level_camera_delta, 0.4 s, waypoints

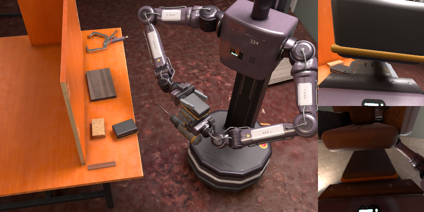R 187 1112 1056, 66 -17 -73, 74 3 67, 74. L 144 1215 1098, -67 -12 74, 74 0 67, 62. Camera 1423, 1 73 68, 100 -1 0

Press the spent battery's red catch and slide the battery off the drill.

R483514517495499496490 L500498500500500500490
